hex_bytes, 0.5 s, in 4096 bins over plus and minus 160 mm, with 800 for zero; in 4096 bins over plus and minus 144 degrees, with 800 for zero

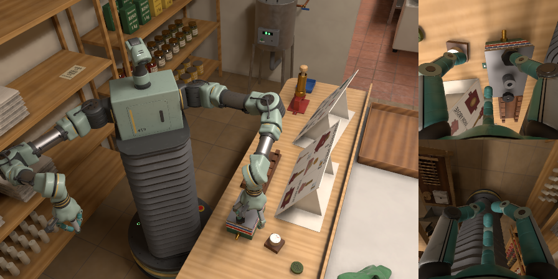R -552 1096 766, 0 100 0, -66 0 75, 14, tips 0 -15 147, 13 8 147, -13 8 146. L 105 1138 822, 0 100 0, -100 0 3, 81, tips 0 49 147, 42 -24 146, -42 -24 147. Base. Camera 1278, -4 67 74, 100 5 0

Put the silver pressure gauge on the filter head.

800800800800800800E6E8008008008008008008008008009775D58B88007FE4A06D4800800800800800800800800800800800800
